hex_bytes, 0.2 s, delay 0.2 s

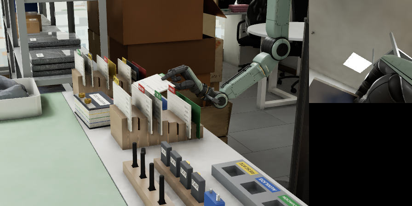R 41 466 1730, -94 7 -33, -14 -97 19, 0, tips 19 48 148, 22 65 150, 8 54 76, -14 52 67. Base. Camera 583, 0 31 95, 100 1 0

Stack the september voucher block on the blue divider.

7C770C80F800800800FFF800800800800800800800800800800800800800800800
